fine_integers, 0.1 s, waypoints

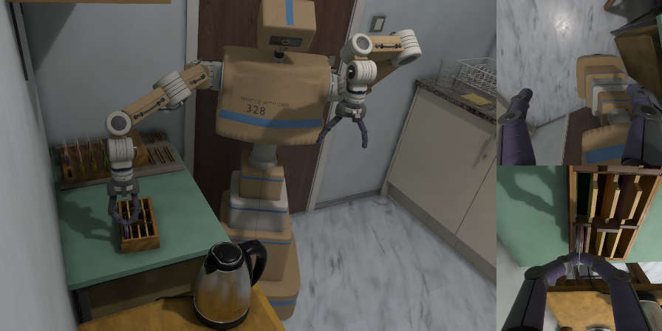R 538 -448 93, 21 6 -98, -33 95 -1, 0, tips 0 -7 145, 0 6 146. L 352 209 339, 0 0 -100, 0 -100 0, 126, tips 0 75 146, 0 -74 147. Base. Camera 1469 -153 937, -84 5 -54, 0 99 10
53832,-44784,9306,-4843,28805,327,0,0,-651,14506,0,642,14565,35223,20900,33851,-31412,-1,27,12610,0,7456,14602,0,-7404,14655,0,0,0

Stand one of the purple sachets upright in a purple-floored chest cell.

53939,-44741,8788,-4838,28749,288,93,0,1440,13306,0,-2449,12568,35201,20930,33859,-31417,-4,17,12610,0,7456,14601,0,-7404,14655,-9,-6,1
